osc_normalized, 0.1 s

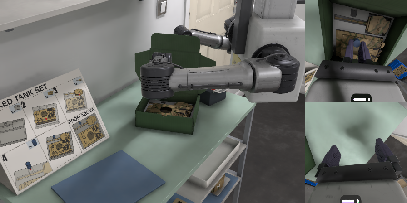R 304 -450 107, 33 0 -94, 0 -100 0, 94. L 362 -122 129, -9 -32 -94, -96 28 0, 17. Base. Camera 481 1198 832, -5 -87 -49, -100 5 1

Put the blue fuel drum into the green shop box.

[0.000, 0.000, 0.000, 0.000, 0.000, 0.000, -1.00, 0.005, -0.077, -0.055, 0.000, 0.000, 0.000, 0.78, 0.000, 0.000, 0.000]
